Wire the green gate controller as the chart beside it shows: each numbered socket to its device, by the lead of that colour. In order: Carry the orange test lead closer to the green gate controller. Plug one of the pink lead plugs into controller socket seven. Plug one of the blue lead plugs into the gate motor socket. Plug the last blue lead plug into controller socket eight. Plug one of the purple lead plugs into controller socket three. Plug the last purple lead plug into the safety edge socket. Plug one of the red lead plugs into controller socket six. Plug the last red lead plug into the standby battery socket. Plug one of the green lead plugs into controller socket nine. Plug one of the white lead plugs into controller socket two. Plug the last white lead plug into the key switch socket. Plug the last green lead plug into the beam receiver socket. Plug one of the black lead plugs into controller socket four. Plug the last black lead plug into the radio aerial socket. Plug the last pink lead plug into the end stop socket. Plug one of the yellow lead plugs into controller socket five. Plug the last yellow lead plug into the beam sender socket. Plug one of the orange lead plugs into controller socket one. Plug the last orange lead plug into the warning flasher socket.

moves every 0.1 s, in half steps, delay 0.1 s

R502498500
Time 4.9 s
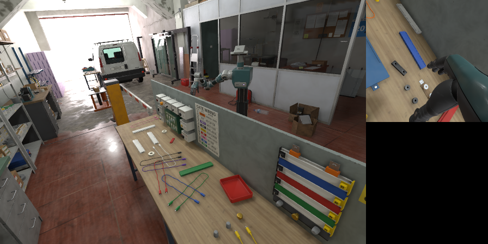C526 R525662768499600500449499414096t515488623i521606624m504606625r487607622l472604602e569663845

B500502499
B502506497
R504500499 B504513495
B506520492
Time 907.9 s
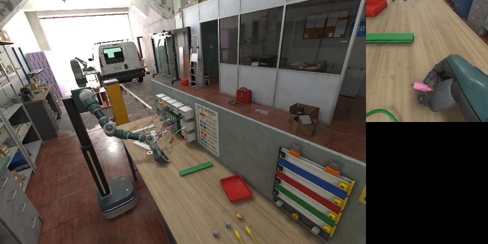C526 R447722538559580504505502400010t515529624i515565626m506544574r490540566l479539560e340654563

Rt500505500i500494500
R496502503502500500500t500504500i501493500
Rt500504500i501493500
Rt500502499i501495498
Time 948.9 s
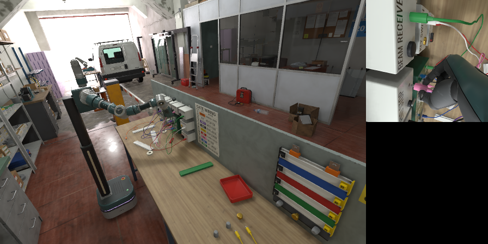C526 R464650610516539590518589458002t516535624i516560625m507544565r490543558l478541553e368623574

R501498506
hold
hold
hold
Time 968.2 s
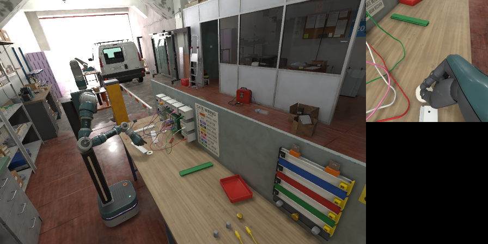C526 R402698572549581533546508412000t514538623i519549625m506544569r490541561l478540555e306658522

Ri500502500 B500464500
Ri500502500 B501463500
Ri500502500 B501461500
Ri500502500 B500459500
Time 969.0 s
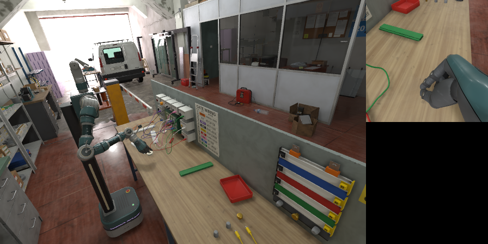C526 R418698543549581533546508412000t514538623i519549625m506544569r490541561l478540555e323658494

Ri500502500 B500453500
Ri500502500 B500452499
Ri500502500 B500450500
Ri500502500 B500449500
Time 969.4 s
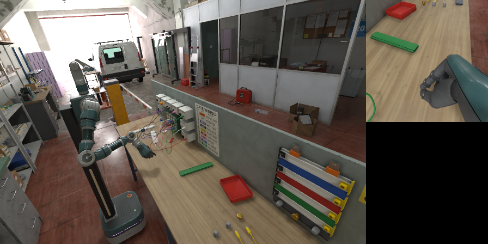C526 R428698526549581533546508412000t514538623i519549625m506544569r490541561l478540555e332658477

Ri500502500 B500449500
Ri500502500 B500448500
Ri500502500 B500447500
Ri500502500 B500446500
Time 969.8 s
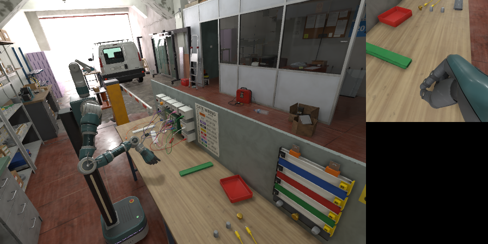C526 R439698507549581533546508412000t514538623i519549625m506544569r490541561l478540555e343658458

Ri500502500 B500446500
B500445500
B500445500
B500444499
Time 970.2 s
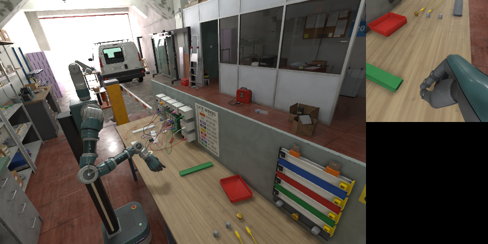C526 R450698487549581533546508412000t514538623i519549625m506544569r490541561l478540555e354658438

Rt500503499 B500444500
B500444500
B500444500
B500443499
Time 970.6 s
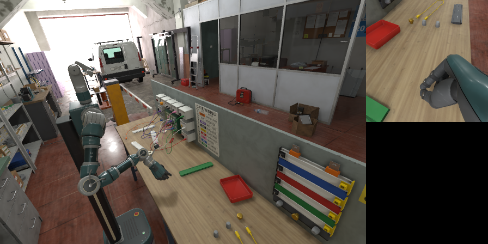C526 R462698467549581533546508412000t514538623i519549625m506544569r490541561l478540555e366658418

B500443500
B501443500
B501444500
B500444500
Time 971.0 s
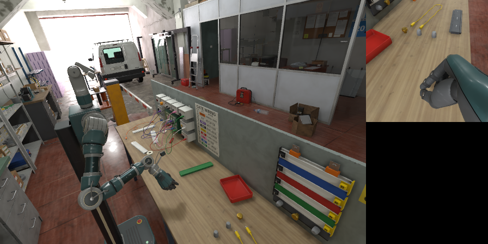C526 R474698446549581533546508412000t514538623i519549625m506544569r490541561l478540555e378658397

Ri500502500 B500444500
Ri500502500 B500444500
Ri500502500 B500445500
Ri500502500 B500446500
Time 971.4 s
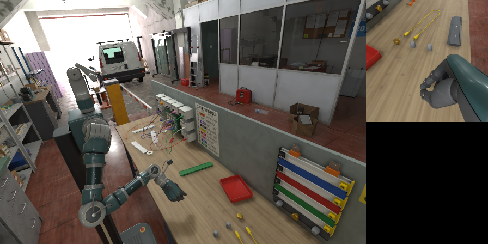C526 R486698426549581533546508412000t514538623i519549625m506544569r490541561l478540555e390658377

Ri500502500 B500446500
Ri500502500 B500447500
Ri500502500 B500448500
Ri500502500 B500449500
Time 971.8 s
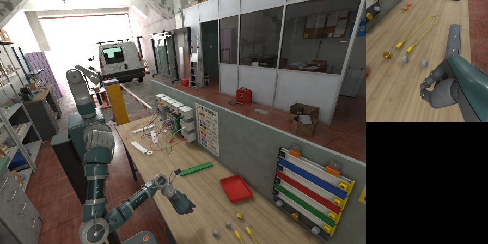C526 R497698406549581533546508412000t514538623i519549625m506544569r490541561l478540555e401658357

Ri500502500 B500449500
Rt501504499i500502500 B500450500
Ri500502500 B500451500
Ri500502500 B500452500
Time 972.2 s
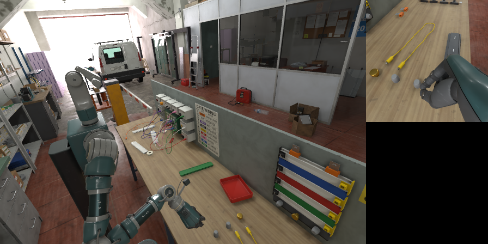C526 R507698388549581533546508412000t514538623i519549625m506544569r490541561l478540555e411658339

Ri500502500 B500453500
Ri500502500 B500455499
Ri500502500 B500456499
Ri500502500 B500458500
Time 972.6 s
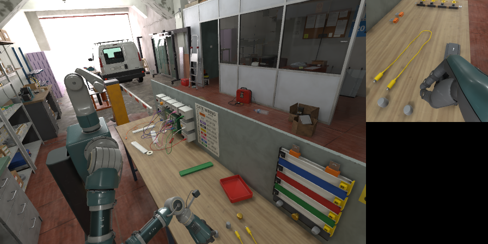C526 R517698371549581533546508412000t514538623i519549625m506544569r490541561l478540555e421658322

Ri500502500 B500459500
Ri500502500 B500461500
Ri500502500 B500462500
Ri500502500 B500463500
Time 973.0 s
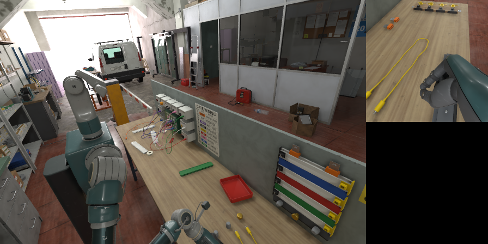C526 R525698356549581533546508412000t514538623i519549625m506544569r490541561l478540555e430658307

Ri500502500 B500465500
Ri500502500 B500467500
B500468500
B500470500
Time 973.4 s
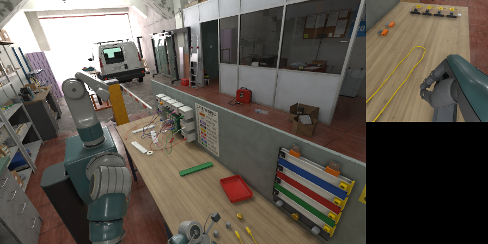C526 R533698343549581533546508412000t514538623i519549625m506544569r490541561l478540555e437658294

B501472500
B501474500
B500476500
B500478500
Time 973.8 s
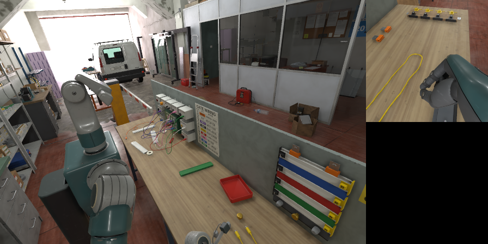C526 R539698334549581533546508412000t514538623i519549625m506544569r490541561l478540555e443658283

Rt500503499 B500480500
B500482500
B500484500
B500485500
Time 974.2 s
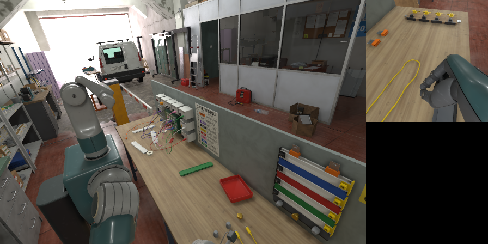C526 R543698326549581533546508412000t514538623i519549625m506544569r490541561l478540555e447658276

B500487500
B500490500
B500492500
B500494500
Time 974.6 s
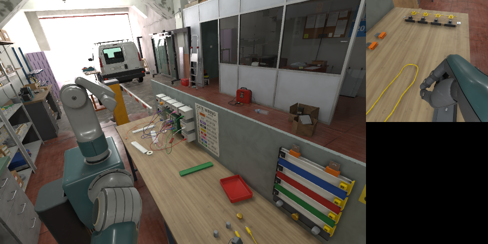C526 R545698322549581533546509412000t514538623i519549625m506544569r490541561l478540555e450658271

B500496500
hold
hold
hold
